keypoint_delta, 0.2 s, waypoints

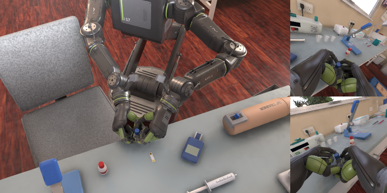R -23 705 415, 65 54 -53, -54 -16 -82, 8, tips 20 32 106, 18 65 107, 6 45 62, -10 43 56, -22 41 51. L -41 680 420, -83 55 -10, -10 3 99, 11, tips 18 -29 106, 18 -65 108, 6 -44 74, -10 -40 65, -22 -39 59. Camera 720, 0 76 65, 100 1 0

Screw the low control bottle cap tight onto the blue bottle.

R501501501495497491504499505t501510495i501491496m500499501r500500500l500500501 L496501518501497465515497458t501500500i500500500m500500500r500500500l500500500
